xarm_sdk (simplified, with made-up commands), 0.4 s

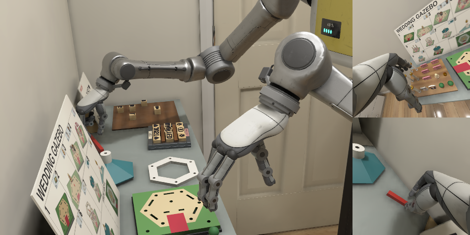R 651 -505 52, 0 0 -100, 100 8 0, 10, tips 15 32 135, 17 69 135, 7 47 80, -11 43 72. L 552 199 218, 0 0 -100, -100 0 0, 104, tips 9 10 133, 25 -112 135, 6 -113 135, -11 -113 131. Base. Camera 866 688 596, -36 -84 -39, -91 41 -5
right.set_servo_cartesian([650.7, -504.7, 52.0, -179.7, -0.1, 94.6])
right.set_gripper_position(81)
right.move_thumb(15.4, 31.8, 134.5)
right.move_index(16.5, 69.0, 135.3)
right.move_middle(6.7, 46.7, 80.1)
right.move_ring(-10.6, 43.2, 71.5)
left.set_servo_cartesian([551.7, 199.4, 217.9, 179.9, 0.0, -90.0])
left.set_gripper_position(850)
left.move_thumb(8.8, 9.9, 133.1)
left.move_index(24.9, -112.4, 134.9)
left.move_middle(6.5, -112.6, 135.3)
left.move_ring(-11.3, -113.2, 131.3)
base.move(0.0, 0.0, 0.0)

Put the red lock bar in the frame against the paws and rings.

right.set_servo_cartesian([649.9, -502.1, 29.8, -179.7, -0.1, 94.6])
right.set_gripper_position(76)
right.move_thumb(15.8, 33.2, 134.5)
right.move_index(16.3, 69.3, 135.3)
right.move_middle(6.2, 46.8, 79.8)
right.move_ring(-10.5, 43.2, 71.6)
